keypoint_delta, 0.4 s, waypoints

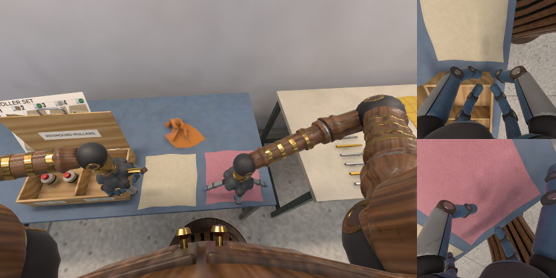R 128 875 250, 0 100 0, 6 0 -100, 65, tips 0 -42 179, 146 0 158, 0 42 178, -146 0 157. L -340 765 233, 1 100 0, 75 -1 -66, 33, tips 0 27 179, 27 0 179, 0 -26 178, -27 0 179. Base. Camera 923, 0 86 52, 100 0 0

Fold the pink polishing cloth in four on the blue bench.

R500532499500499497498501506t500500500i501500499m500500500r500500500 L500500500504500497497500503t500500500i500500500m500499499r500500500 B500500500
